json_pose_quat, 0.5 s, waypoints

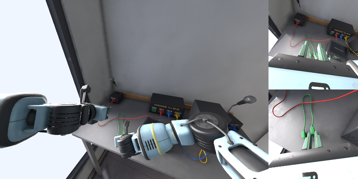R 565 65 820, 70 16 -70, 24 -97 2, 11. L 539 139 1069, 81 -22 -55, -26 -97 0, 32. Base. Camera 194 0 1364, 88 0 -48, 0 -100 0
{"right": {"position": [0.565, 0.065, 0.820], "rotation": [0.038, -0.915, -0.112, -0.387], "gripper": 0.011}, "left": {"position": [0.539, 0.139, 1.069], "rotation": [0.062, 0.873, -0.115, 0.471], "gripper": 0.032}, "base": [0.000, 0.000, 0.000]}

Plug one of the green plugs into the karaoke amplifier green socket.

{"right": {"position": [0.589, 0.056, 0.910], "rotation": [0.016, -0.880, -0.266, -0.394], "gripper": 0.000}}
